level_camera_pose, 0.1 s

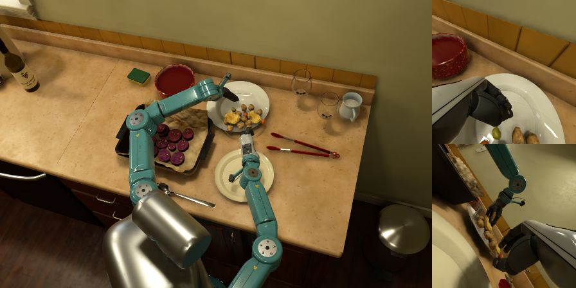R -24 1362 856, 21 72 67, -18 -64 75, 23, tips 16 29 124, 21 67 125, 4 67 125. L -80 1361 1066, 69 72 2, 48 -44 -76, 0, tips 16 -39 124, 21 -52 124, 5 -54 125. Camera 1421, -10 84 53, 99 12 0
R494841464521572567482436575023t500500500i500500500m500500500 L480840517569572502548456424000t500500500i500500500m500500500

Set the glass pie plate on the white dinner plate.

R494839463521572566482436575026t499497501i500501501 L480840517569573502548456424000t507474488i499514494m500511494
